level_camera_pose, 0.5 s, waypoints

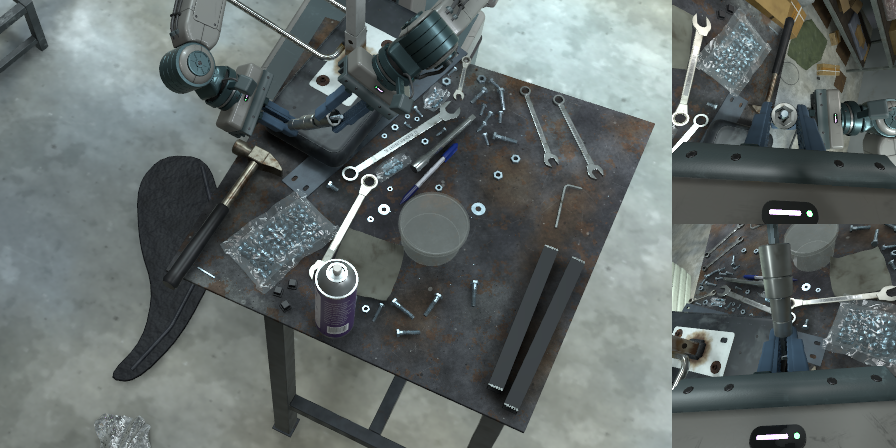R -42 1526 965, 77 62 -11, -31 23 -92, 6. L 22 1425 917, -68 71 -20, -74 -64 21, 26. Camera 1671, 2 89 46, 100 -2 0
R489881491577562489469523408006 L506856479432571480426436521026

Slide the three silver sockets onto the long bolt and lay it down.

R489881491578562489469522408000 L504859481432571480426436521042
